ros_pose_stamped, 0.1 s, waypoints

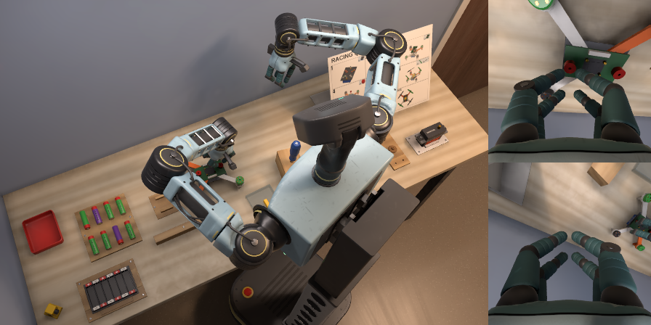R 422 -280 270, 0 0 -100, -11 99 0, 5, tips 19 -11 131, 19 10 131, -19 10 131, -19 -11 131. L 437 -11 73, 17 -5 -98, 26 97 0, 14, tips 19 16 131, 19 -14 130, -19 -14 131, -19 15 131. Base. Camera -140 521 1477, 31 -36 -88, -72 -69 3
right_pose: {position: {x: 0.4224, y: -0.2805, z: 0.2703}, orientation: {x: -0.054, y: 0.999, z: 0.000, w: 0.001}}
right_gripper: {position: 0.0051}
right_thumb: {thumb_x: 0.0189, thumb_y: -0.0108, thumb_z: 0.1308}
right_index: {index_x: 0.0186, index_y: 0.0105, index_z: 0.1311}
right_middle: {middle_x: -0.0186, middle_y: 0.0104, middle_z: 0.1310}
right_ring: {ring_x: -0.0186, ring_y: -0.0107, ring_z: 0.1311}
left_pose: {position: {x: 0.4368, y: -0.0110, z: 0.0731}, orientation: {x: 0.131, y: 0.987, z: -0.013, w: 0.088}}
left_gripper: {position: 0.0139}
left_thumb: {thumb_x: 0.0189, thumb_y: 0.0157, thumb_z: 0.1307}
left_index: {index_x: 0.0186, index_y: -0.0144, index_z: 0.1305}
left_middle: {middle_x: -0.0186, middle_y: -0.0145, middle_z: 0.1308}
left_ring: {ring_x: -0.0186, ring_y: 0.0146, ring_z: 0.1308}
base: {forward: 0.0000, left: 0.0000, turn_left: 0.000}

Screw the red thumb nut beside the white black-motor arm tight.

right_pose: {position: {x: 0.4229, y: -0.2800, z: 0.2699}, orientation: {x: -0.054, y: 0.999, z: 0.000, w: 0.001}}
right_gripper: {position: 0.0057}
right_thumb: {thumb_x: 0.0189, thumb_y: -0.0109, thumb_z: 0.1308}
right_index: {index_x: 0.0186, index_y: 0.0108, index_z: 0.1312}
right_middle: {middle_x: -0.0186, middle_y: 0.0101, middle_z: 0.1317}
right_ring: {ring_x: -0.0186, ring_y: -0.0103, ring_z: 0.1317}
left_pose: {position: {x: 0.4374, y: -0.0115, z: 0.0718}, orientation: {x: 0.131, y: 0.987, z: -0.013, w: 0.087}}
left_gripper: {position: 0.0156}
left_thumb: {thumb_x: 0.0190, thumb_y: 0.0165, thumb_z: 0.1308}
left_index: {index_x: 0.0186, index_y: -0.0160, index_z: 0.1308}
left_middle: {middle_x: -0.0186, middle_y: -0.0161, middle_z: 0.1312}
left_ring: {ring_x: -0.0186, ring_y: 0.0164, ring_z: 0.1312}
base: {forward: -0.0001, left: 0.0003, turn_left: 0.000}
